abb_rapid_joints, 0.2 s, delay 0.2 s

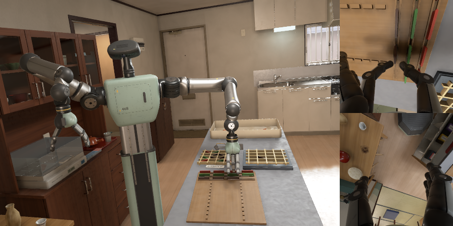R joints -23 134 30 120 -67 34 57, 445 -327 356, 0 0 -100, 0 100 0, 126, tips 0 -75 145, 23 74 147, 0 74 147, -23 74 147. L joints 70 84 -92 111 -63 -9 87, 405 452 72, 10 -5 -99, -88 45 -11, 12, tips 0 16 145, 23 -102 129, 0 -14 147, -23 -99 132. Torso joints 831. Base. Camera 1659 -128 687, -96 20 -20, 23 97 -11
T_ROB_R: MoveAbsJ [-22.9,133.9,30.3,119.9,-67.5,33.6,57.2], vmax, fine, tool0;
T_ROB_R: g_MoveTo 126.1;
T_ROB_R: Set_thumb [0.0,-75.3,145.1];
T_ROB_R: Set_index [23.0,73.6,146.7];
T_ROB_R: Set_middle [0.0,73.6,146.7];
T_ROB_R: Set_ring [-23.0,73.6,146.7];
T_ROB_L: MoveAbsJ [69.8,84.2,-92.0,111.1,-63.4,-9.5,86.9], vmax, fine, tool0;
T_ROB_L: g_MoveTo 12.5;
T_ROB_L: Set_thumb [0.0,16.0,145.1];
T_ROB_L: Set_index [23.0,-102.1,129.3];
T_ROB_L: Set_middle [0.0,-14.2,146.9];
T_ROB_L: Set_ring [-23.0,-99.2,132.2];
Set_torso [830.6];
Set_base [0.0,0.0,0.0];

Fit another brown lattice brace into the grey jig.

T_ROB_R: MoveAbsJ [-23.0,133.8,30.2,120.0,-67.4,33.4,57.2], vmax, fine, tool0;
T_ROB_L: MoveAbsJ [73.2,82.4,-97.8,110.7,-60.7,-10.5,89.8], vmax, fine, tool0;
T_ROB_L: g_MoveTo 12.0;
T_ROB_L: Set_thumb [0.0,15.9,145.2];
T_ROB_L: Set_index [23.0,-101.5,130.0];
T_ROB_L: Set_middle [0.0,-14.6,146.9];
T_ROB_L: Set_ring [-23.0,-103.4,128.1];
Set_torso [831.9];
